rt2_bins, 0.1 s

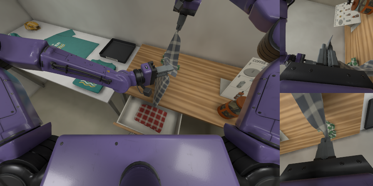R 645 -205 1258, 20 -8 -98, 47 88 3, 3. L 393 -126 1214, 31 -95 0, 0 0 -100, 6. Base. Head 0 62. Camera 115 0 1521, 47 0 -88, 0 -100 0

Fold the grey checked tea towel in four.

0 128 128 130 128 128 128 243 128 128 129 128 128 128 255 128 128 128 128 128
